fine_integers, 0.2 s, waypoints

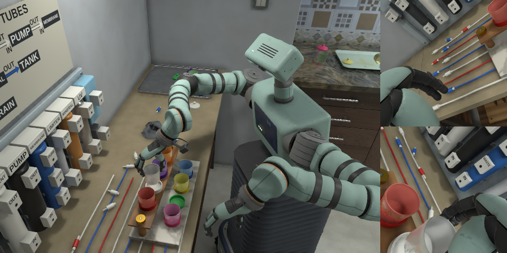R 580 107 1022, -1 0 -100, 100 0 -1, 46, tips 13 10 104, 21 69 105, 5 69 105. L 439 401 1062, 0 0 -100, -100 4 0, 64, tips 13 -1 105, 20 -77 105, 5 -78 105. Base. Camera 645 838 1727, -21 -78 -59, -97 26 0
58019,10703,102239,-22221,-22160,117,4633,1277,1023,10435,2052,6900,10520,481,6932,10515,43860,40094,106175,21732,-22669,61,6386,1316,-90,10454,1983,-7718,10515,494,-7756,10531,0,0,0

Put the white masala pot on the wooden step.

58139,10796,100877,-22195,-22157,-13,3169,1294,1925,10343,2017,6478,10504,479,6423,10422,43862,40011,106212,21730,-22674,56,6439,1334,-53,10451,1980,-7723,10512,491,-7775,10532,-4,-13,1
